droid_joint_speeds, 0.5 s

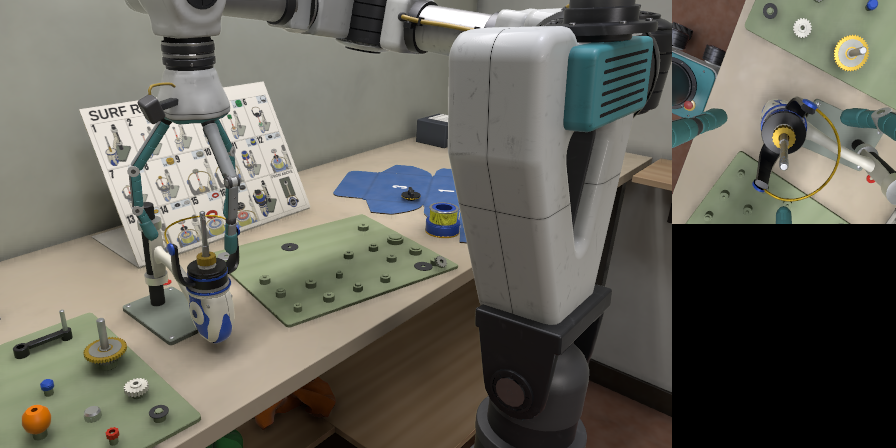R joints 99 4 -82 93 -85 98 -85, 401 154 179, 0 0 -100, 99 -10 0, 114, tips 0 -64 200, 55 32 199, -55 31 200. Torso joints 299. Camera -204 550 486, 63 -67 -39, -73 -69 1

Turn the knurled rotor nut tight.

[-0.10, 0.01, -0.14, 0.03, -0.11, -0.14, 0.01, 0.35, 0.000, 0.000, 0.000, 0.000, 0.000, 0.000, 0.000, 0.000, 0.000, 0.000]
